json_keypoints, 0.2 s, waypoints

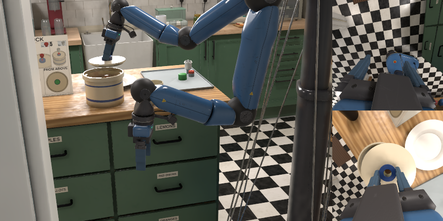R 733 -266 211, 32 2 -95, 5 -100 0, 44. L 424 354 32, 4 2 -100, 9 -100 -1, 94. Base. Camera 109 1520 638, 19 -92 -35, -98 -19 -3
{"right": {"points": [694.7, -268.3, 324.5, 731.5, -234.2, 210.9, 734.7, -298.3, 210.8]}, "left": {"points": [419.7, 351.6, 151.7, 429.2, 297.0, 30.9, 419.0, 410.5, 32.6]}, "base": [0.0, 0.0, 0.000]}

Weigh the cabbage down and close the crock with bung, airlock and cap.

{"right": {"points": [703.7, -243.4, 321.7, 740.6, -212.9, 208.4, 745.2, -266.9, 208.3]}, "left": {"points": [418.7, 351.8, 152.0, 428.3, 297.1, 31.3, 418.1, 410.6, 32.9]}}
